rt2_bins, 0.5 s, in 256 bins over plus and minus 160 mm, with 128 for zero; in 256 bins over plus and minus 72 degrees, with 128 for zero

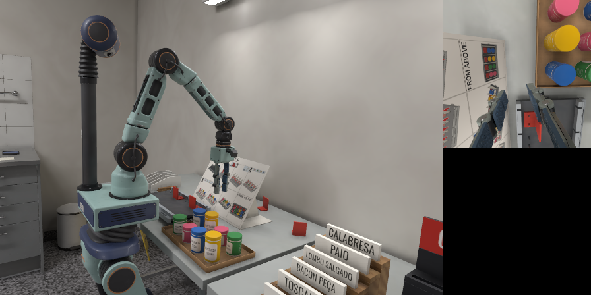R 414 -45 1021, 0 1 -100, -97 -23 0, 40. Base. Camera -341 -1060 1382, 59 80 -14, 81 -59 5

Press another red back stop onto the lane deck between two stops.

0 161 43 141 128 128 145 181 128 128 128
